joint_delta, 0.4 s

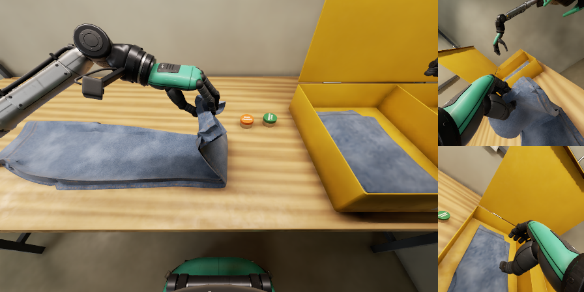R joints 68 111 -42 120 -94 58 -150, 447 -453 1108, 20 -4 -98, 96 -18 20, 60, tips 15 10 125, 21 84 126, 4 84 126, -12 84 122, -28 87 109. L joints 71 52 -53 111 117 -60 -42, 440 32 1031, 1 -41 -91, 0 91 -41, 2, tips 17 -44 121, 21 -61 125, 3 -60 125, -12 -56 122, -27 -58 110. Torso joints 226. Base. Head 0 42. Camera 146 0 1271, 64 0 -77, 0 -100 0

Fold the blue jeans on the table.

R500500500501500500500501t500500500i500500500m500500500r500500500l500500500 L430584566480588454391498t502478489i499518493m501509496r500500500l500500500 B500500500
